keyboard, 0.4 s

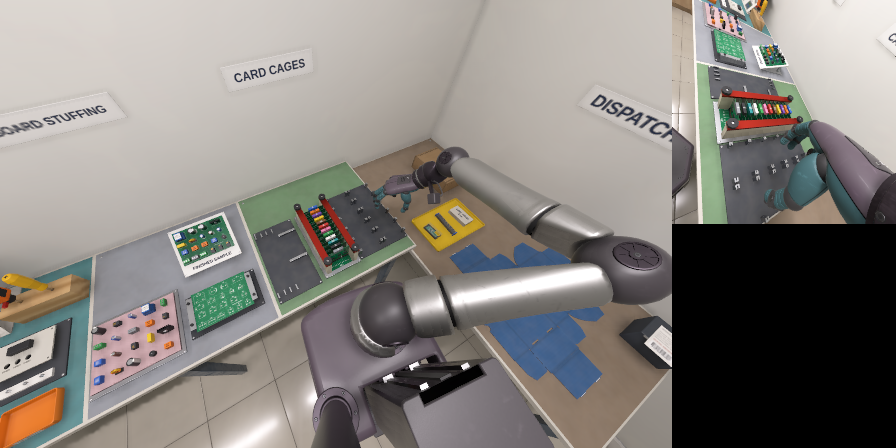R 182 597 462, 0 100 0, -96 0 28, 70, tips 15 4 124, 24 89 125, 6 89 125, -10 40 66, -21 39 59. Base. Camera 823, 0 84 55, 100 0 0

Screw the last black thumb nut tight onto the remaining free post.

esc
